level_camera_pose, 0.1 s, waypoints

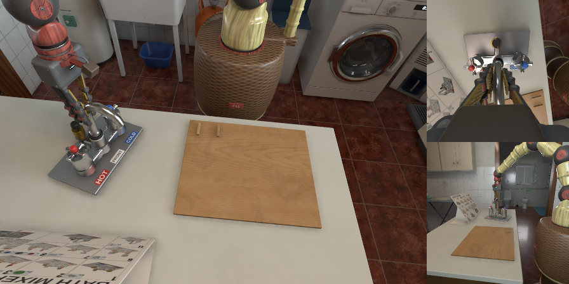R -298 501 456, 0 100 0, 37 0 93, 21. Camera 686, 4 80 60, 100 -5 0
R426625364500600500537500593021

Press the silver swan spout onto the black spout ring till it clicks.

R426629364500600500537500593009
